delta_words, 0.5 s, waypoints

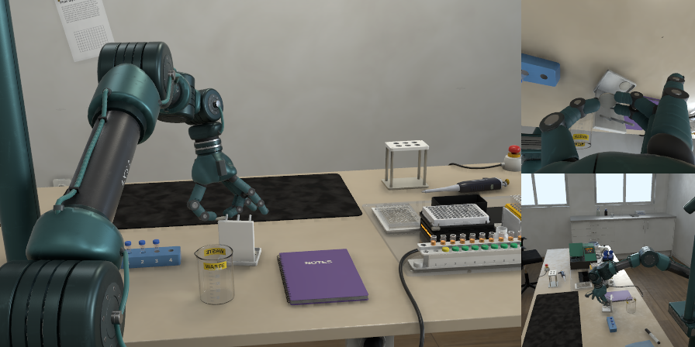R -102 537 1328, 15 97 -19, 90 -5 43, 20, tips 0 -21 128, 35 91 138, 12 16 131, -12 16 131, -35 88 139. Camera 619, -1 31 95, 100 3 0

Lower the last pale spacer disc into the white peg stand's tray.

R left 7 down 34 near 4 tipnear 3 ccw 4 tipright 2 close 15t500502499i500503498m500498499r500498498l500500500
